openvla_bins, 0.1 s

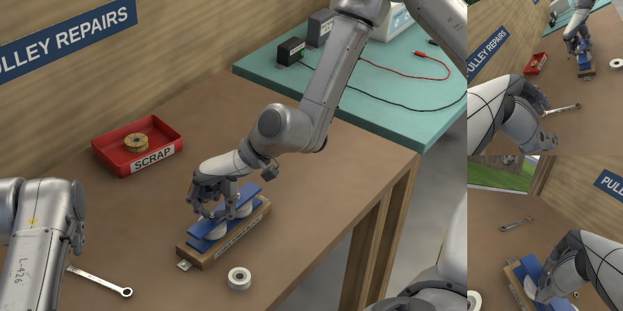R -41 117 1126, -8 86 51, -98 -17 12, 1, tips 18 39 121, 19 62 123, 7 48 68, -11 46 61. L -257 163 898, -1 79 61, -8 61 -79, 43, tips 14 -21 134, 26 -80 135, 7 -81 135, -11 -43 71. Base. Camera 861, 1 -79 -61

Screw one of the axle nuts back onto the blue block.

128 127 128 128 95 103 8 128 127 128 128 128 128 128 128 128 128 128 128 128 128 128 128 128 128 106 128 128 128 128 128 128 128 128 128 128 128 128 128 128 128
